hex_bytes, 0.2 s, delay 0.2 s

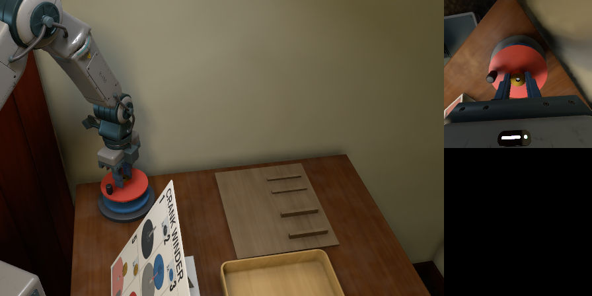R -223 835 840, 0 100 0, 42 0 91, 27. Base. Camera 924, 2 65 76, 100 -3 0

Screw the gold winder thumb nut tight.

7FB80280C7E38082BDA70800800800
